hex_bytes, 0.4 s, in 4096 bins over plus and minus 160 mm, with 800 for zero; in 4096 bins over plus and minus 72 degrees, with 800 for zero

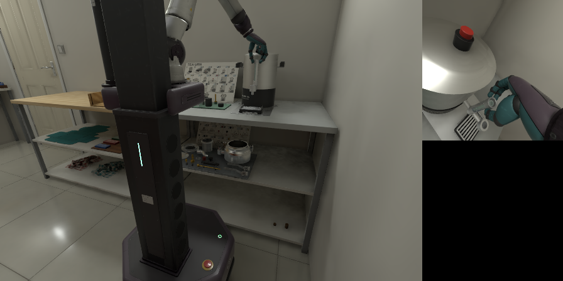R 247 -5 1147, -1 100 0, 100 1 -2, 25, tips 15 26 124, 24 67 125, 6 66 124, -10 41 57, -22 40 52. Base. Camera 1044, -1 37 93, 100 2 0

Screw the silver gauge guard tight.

7F980A8088007FC940F1880C8707E67FA7DB7FB8007D87F780280182F8017F681A800800800
